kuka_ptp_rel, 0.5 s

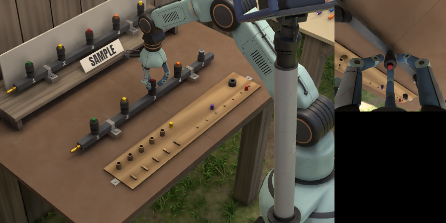R joints 0 36 80 0 55 76, 565 0 897, 0 1 -100, 24 -97 0, 34, tips 0 -25 146, 21 13 146, -21 12 146. Torso joints 236. Base. Camera -495 1148 2109, 49 -57 -65, -75 -66 2

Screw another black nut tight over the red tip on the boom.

PTP_REL {A1 0.00, A2 0.21, A3 -0.41, A4 -0.01, A5 0.57, A6 -56.26}
GRIP(34.9)
SET_thumb({thumb_x 0.0, thumb_y -1.1, thumb_z 1.0})
SET_index({index_x 0.9, index_y 0.2, index_z -0.3})
SET_middle({middle_x -0.7, middle_y 0.0, middle_z 1.0})
